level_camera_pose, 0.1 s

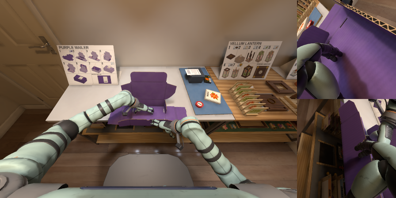R 78 564 197, -3 100 2, -83 -3 55, 81, tips 13 -31 89, 18 110 90, 1 109 94. L -32 606 333, 1 100 7, -100 1 1, 81, tips 12 20 97, 17 -99 98, 2 -100 97. Base. Head 0 49. Camera 1411, 0 80 60, 100 0 0
R520641299497600502417497555081t500500500i500500500m500500500 L492651333501600507400501501081t500500500i500500500m500500500 B500500500 E500500

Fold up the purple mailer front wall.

R522643294492600503419492558081t501500500m502502497 L492655333499600507400498501081t500497501i500502501m501501502
